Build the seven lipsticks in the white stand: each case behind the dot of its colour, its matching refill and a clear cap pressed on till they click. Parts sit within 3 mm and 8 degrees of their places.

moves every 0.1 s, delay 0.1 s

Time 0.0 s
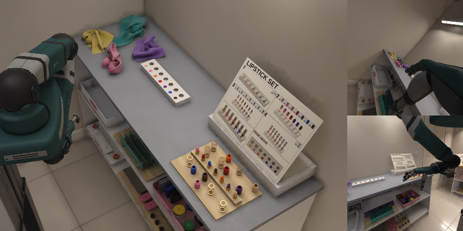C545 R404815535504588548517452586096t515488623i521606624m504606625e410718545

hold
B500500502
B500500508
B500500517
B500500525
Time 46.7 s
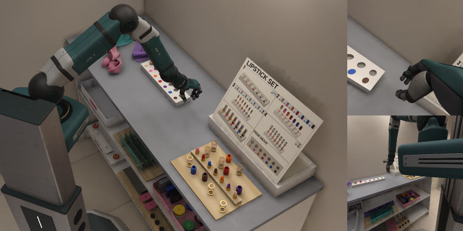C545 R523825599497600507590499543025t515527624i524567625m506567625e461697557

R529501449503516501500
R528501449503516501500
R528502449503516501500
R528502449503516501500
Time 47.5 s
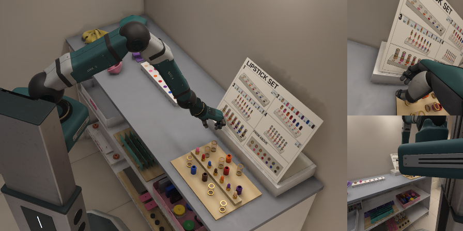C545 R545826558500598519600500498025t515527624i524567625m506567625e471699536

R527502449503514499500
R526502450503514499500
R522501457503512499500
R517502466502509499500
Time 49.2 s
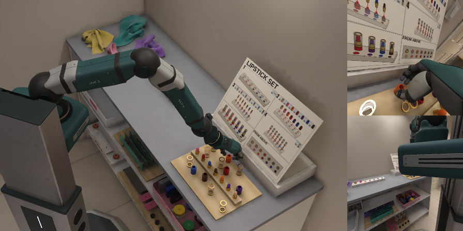C545 R561837530507597525596500471025t515527624i524567625m506567625e480713520

hold
R500501500
hold
hold
Rt500505500i499496500m500496500
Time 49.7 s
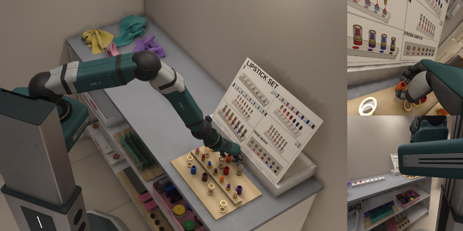C545 R561839530507597525596500471025t515527624i524567625m506567625e480715520

hold
Rt500505500i500495500m500496500
Rt500499500i500498500m500499500
Rt500506498i500498499m500498499
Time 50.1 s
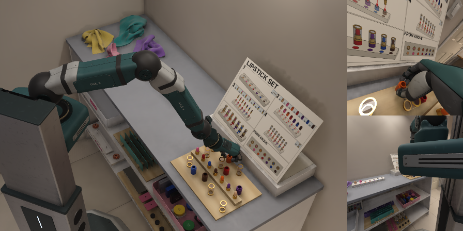C545 R561839530507597525596500471018t515530625i524564626m507563625e480715520

Rt501513496i499495498m500496498
Rt502518495i499493498m499493498
Rt501515495m499493498
R500496500t501515495i498492497m500493497
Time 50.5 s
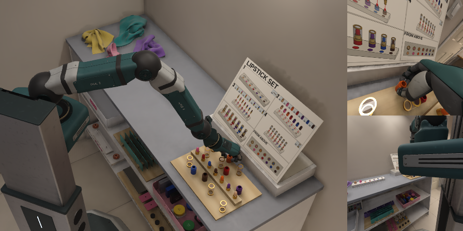C545 R561839530507597525596500471015t516533624i524564625m506563625e480715520

R500490500i498491497m500493497
R500481501
R498471503
R492469514500497500500
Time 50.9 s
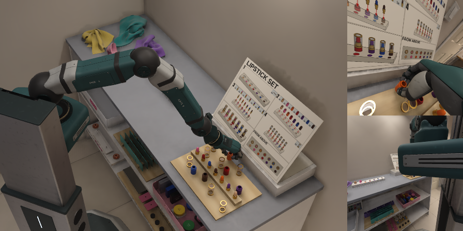C545 R561835530507597525596500471015t516533624i524563625m506562625e479712520

R483474531499494500500
R476483544499491500500
R473492550499490500500
R473498551499489501500
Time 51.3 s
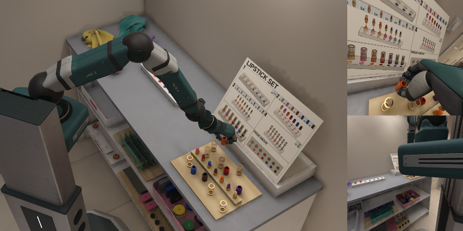C545 R553824543506597524598499480015t516533624i524563625m506562625e474701525

R473501551499489501500
R473502552500489500500
R471503553500488500500
R471503553499488500500
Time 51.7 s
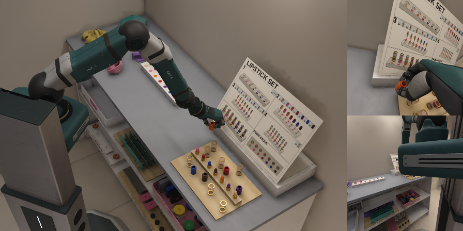C545 R542825564501597524600499496015t516533624i524563625m506562625e471698536

R472502553499488500500
R472502552500488500500
R471503552500488500500
R471503552500488500500
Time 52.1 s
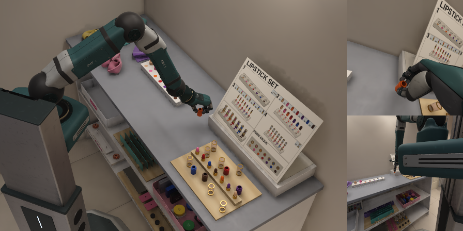C545 R531826585498597523599499514015t516533624i524563625m506562625e467698547

R471503553500488500500
R471502553500488500500
R471502552499488500500t500514496m500493497
R472502552499488500500
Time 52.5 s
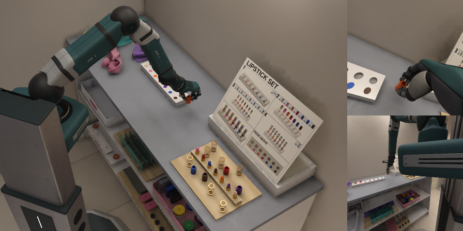C545 R519827607494598521595499531015t516533624i524563625m506562625e462699558

R471503552500488500500
R471502552500489499500
R471502551500489499500
R470502552500489499500
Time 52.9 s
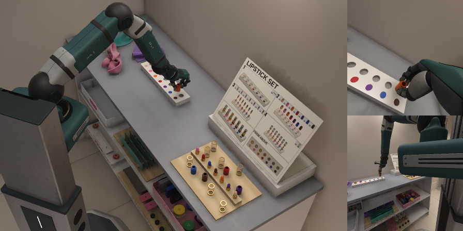C545 R508828628491598519588499547015t515532624i524563625m506562625e456702569

R470503551500489500500
R471502552500489500500
R471503551500490499500
R474503546500491499500
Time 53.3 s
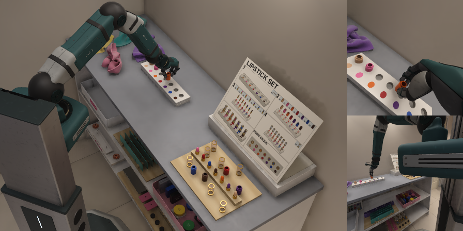C545 R496829649489598516580499560015t515532624i524563625m506562625e449707578

R479504536500493500500
R486505523500496500500
R493506511
R498506503
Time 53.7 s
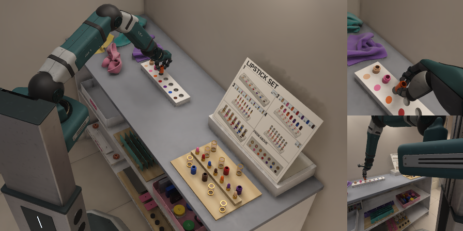C545 R489831662488598514574499567015t515532624i524563625m506562625e444713585

hold
R500501500
hold
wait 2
R499502498
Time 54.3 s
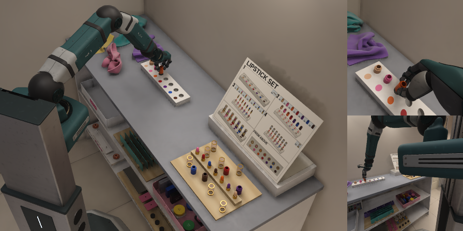C545 R489832663488598515574499567015t515532624i524563625m506562625e444715585

R499504498
R500506498
R500507499
R500508500
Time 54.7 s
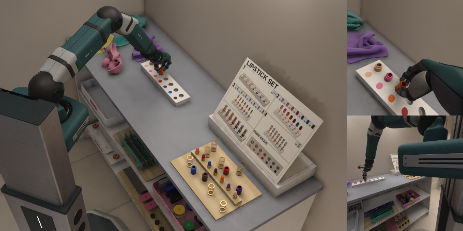C545 R489834662488598515574499567015t515532624i524563625m506562625e444716585

R500509500
R500508500
R500506499
R500503499
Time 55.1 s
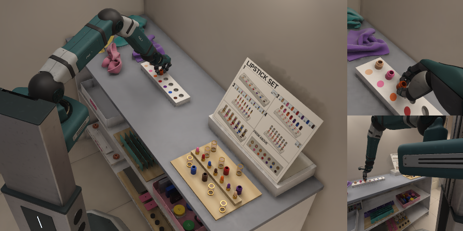C545 R489838662488598515574499567015t515533624i524563625m506562625e445718586

hold
hold
Rt500507498i499496499m500496499
R500500500t500499500i500499500m500499500
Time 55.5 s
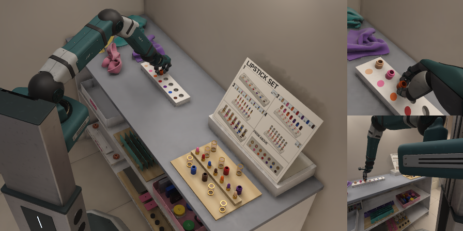C545 R489838662488598515574499567015t515533624i524563625m506562625e445719586

R500499500t500498500i500502500m500502500
R500497500t500497500i500504500m500504500
R499492500i500503500
R500486498t500497500
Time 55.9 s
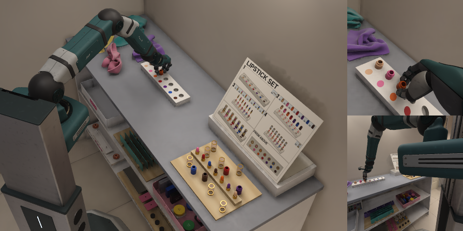C545 R489837662488598515574499567021t515530624i524566625m506565625e445719586

R505484489500501500500i500499500
R511484478500503500500t500498500i500499500
R517488465499505500500i500500501
R521492456499506500500i500501500m500501500
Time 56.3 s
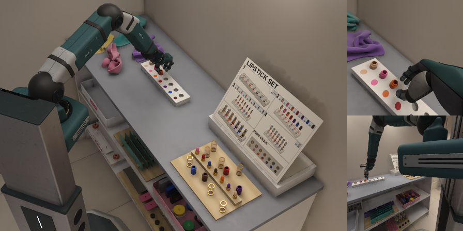C545 R492831656489598515576498564024t515527624i524566625m506567625e445712583

R523497451499507500500
R524499450499508500500
R525499450499508500500
R525499450499508499500
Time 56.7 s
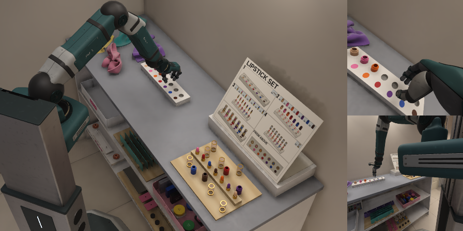C545 R501829635491598515583499556025t515527624i524567625m506567625e451705575

R525499450499508499500
R524499449498508500500
R524499450498509500500
R525499450499509500500
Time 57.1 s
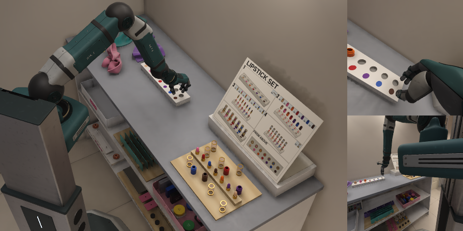C545 R510829615494599515589499545025t515527624i524567625m506568625e457700566

R525499449499509500500
R525499449499509500500
R525499449499509500500
R524500449499509500500
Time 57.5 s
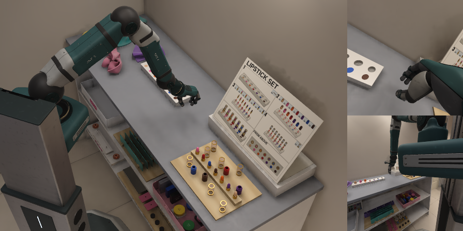C545 R520828594496599514594499533025t515527624i524567625m506568625e462698556

R524499449499510500500
R524499449499510500500
R524499449498509500500
R525499449498509500500
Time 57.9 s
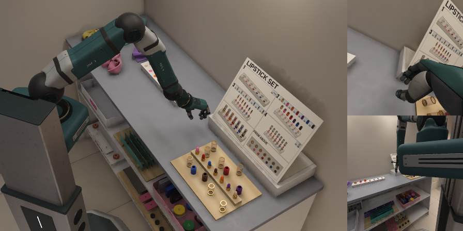C545 R530828574498599513598500519025t515527624i524567625m506568625e467697545

R525499449499510500500
R524499449499509499500
R523499448499509500500
R524499448499509500500
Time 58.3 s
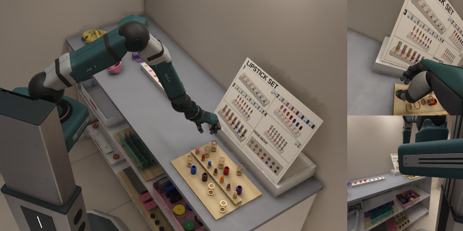C545 R539828553500599512600500506025t515527624i524567625m506568625e471698534

R524499449499509500500
R524499449499508500500
R524498449498508500500
R523499450499508500500
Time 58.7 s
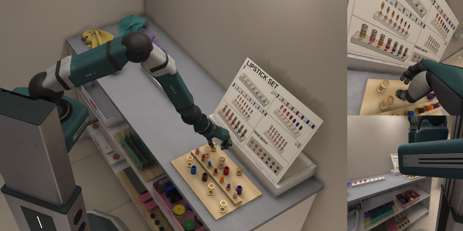C545 R549827532500599510600500493025t515527624i524567625m506568625e474700523

R519500457499507500500
R515501466499505500500
R508503479
R504505489
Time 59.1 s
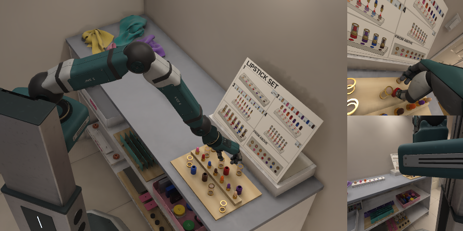C545 R556827516501600509599501484025t515527624i524567625m506568625e476703515

R502504496
R500502499500500499500
hold
hold
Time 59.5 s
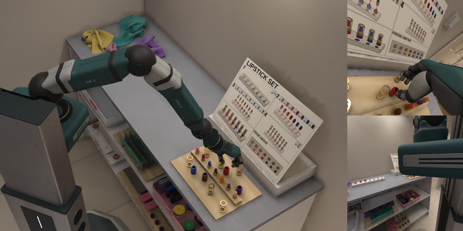C545 R557829514501600509599500484025t515527624i524567625m506568625e476705513

hold
R500509500
R499517501
R499522501
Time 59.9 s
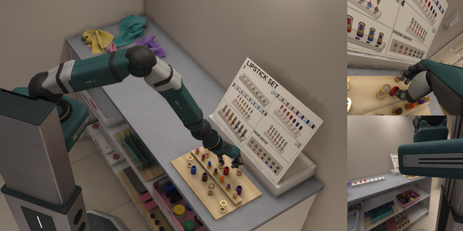C545 R557831514502600508599500484025t515527624i524567625m506568625e477706513

R499520500
R500514500
R500508500
R500503500
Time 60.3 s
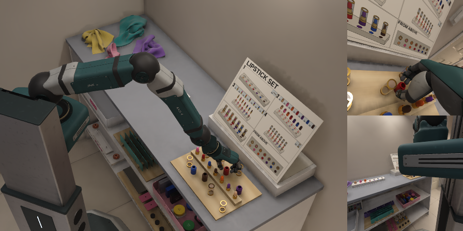C545 R557838515502600509599500484025t515527624i524567625m506568625e479712513

hold
hold
Rt500504500i500496500m500496500
hold
Rt500504500i500496500m500496500
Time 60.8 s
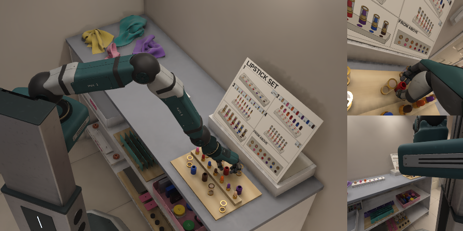C545 R557839515502600509599500484022t515529624i524565625m506566625e479713513

Rt500504500i500495500m500496500
Rt500499500m500495500
Rt500502499i500499499m500499499
Rt501510497i499498498m500498498
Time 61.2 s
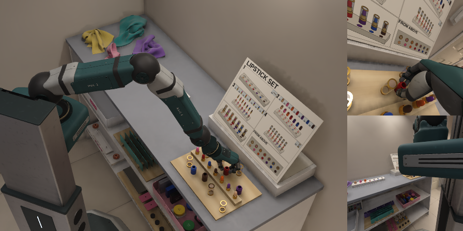C545 R557839515502600509599500484018t515529625i524561626m506562626e479713513

Rt502517495i499495498m500496497
R500497501t502517495i499493498m500494497
R500490501
R500480500t501514496i498492498m500493498
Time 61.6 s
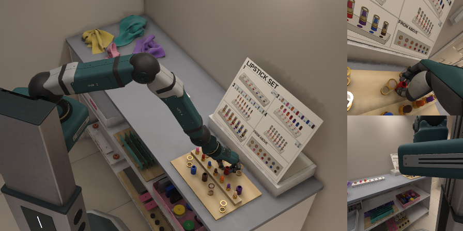C545 R557838515502600509599500484015t516533624i524562625m506563624e479712513

R500470500
R498463504
R495458511500498501500
R489464524500495501500
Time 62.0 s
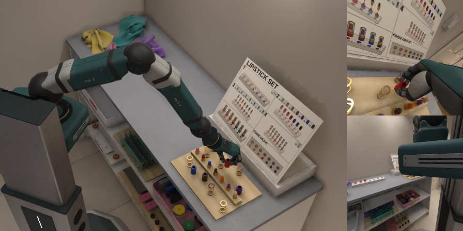C545 R556825516502600509599500484015t515533624i524562625m506562625e476703514

R483479538500492500500
R478493548500491500500
R476501552500490500500
R476504552500489500500
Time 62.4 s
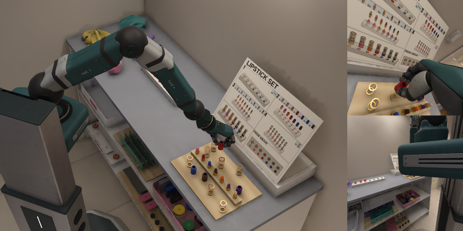C545 R549817532501600508600499495015t515533624i524562625m506562625e470693521

R476505552500489500500
R477505553500489500500
R477505554500489500500
R476505553500489501500
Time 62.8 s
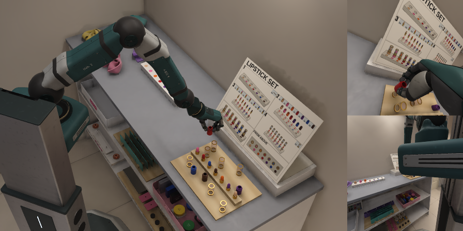C545 R540819553500600508599499511015t515533624i524562625m506562625e468692531

R476505553500489500500
R475505553500488500500
R475505553500488500500
R476505553500489500500
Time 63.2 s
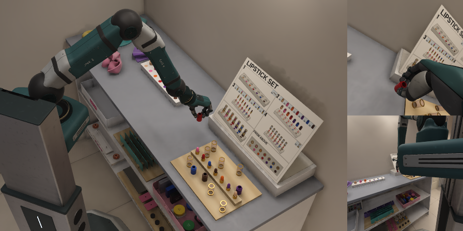C545 R530821574499600507596499528015t515533624i524562625m506562625e465692542

R476505553500489500500
R475505553500489500500
R475505553500489500500
R475505553500489500500
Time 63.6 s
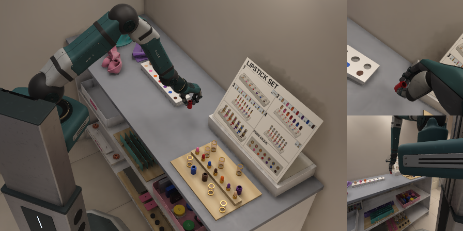C545 R520824596498600507590499543015t515533624i524562625m506562625e461694553

R475505553500489500500
R475505553501489499500
R475505553501489499500
R475505552500490500500
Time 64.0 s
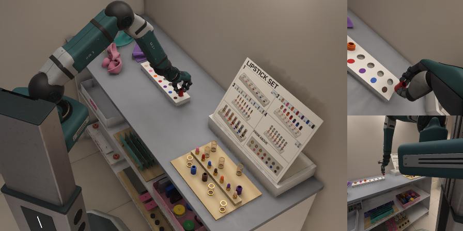C545 R511826618497600506582499557015t515533624i524562625m506562625e457698564

R475505552500490500500
R475505552500490500500
R475505553501490499500
R477505547501492499500
